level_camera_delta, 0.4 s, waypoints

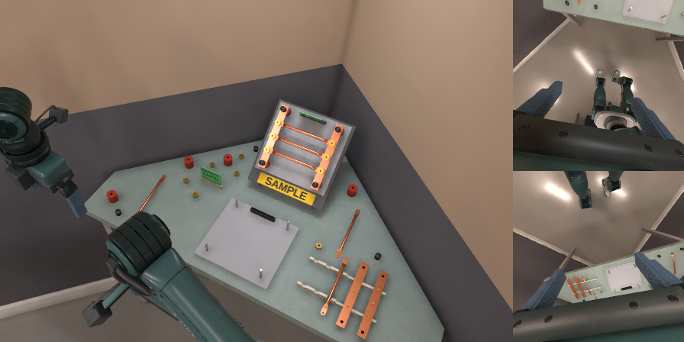R -134 666 252, 0 100 0, -85 0 53, 110. L -359 648 453, 0 100 0, 85 0 -53, 110. Base. Camera 1178, 1 78 62, 100 -2 0

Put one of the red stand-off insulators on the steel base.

R501500501500500500500 L501500501500500500500 B552501505
